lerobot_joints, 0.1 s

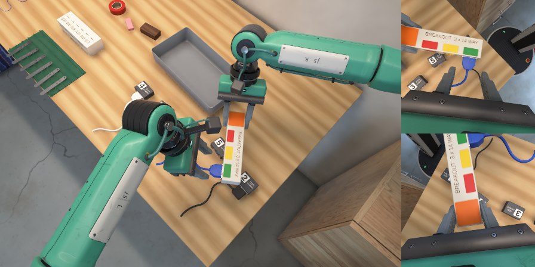R joints 98 47 -105 79 -54 90 -103, 613 -290 138, -34 37 -86, 75 67 -2, 45. L joints 91 4 -86 69 -63 85 -73, 570 -143 183, -36 -33 -87, -67 74 0, 50. Torso joints 574. Camera 427 7 799, 30 -28 -91, -65 -76 2
{"right_j1.pos": 98.2, "right_j2.pos": 47.5, "right_j3.pos": -105.2, "right_j4.pos": 79.0, "right_j5.pos": -53.7, "right_j6.pos": 89.6, "right_j7.pos": -103.4, "right_grip.pos": 41, "left_j1.pos": 90.9, "left_j2.pos": 3.6, "left_j3.pos": -86.0, "left_j4.pos": 69.3, "left_j5.pos": -63.0, "left_j6.pos": 84.9, "left_j7.pos": -72.7, "left_grip.pos": 45, "t1.pos": 574.3}

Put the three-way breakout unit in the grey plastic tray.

{"right_j1.pos": 98.2, "right_j2.pos": 47.6, "right_j3.pos": -105.1, "right_j4.pos": 78.8, "right_j5.pos": -53.5, "right_j6.pos": 89.4, "right_j7.pos": -102.9, "right_grip.pos": 32, "left_j1.pos": 90.9, "left_j2.pos": 4.0, "left_j3.pos": -86.0, "left_j4.pos": 70.0, "left_j5.pos": -62.9, "left_j6.pos": 84.9, "left_j7.pos": -72.5, "left_grip.pos": 45, "t1.pos": 574.4}
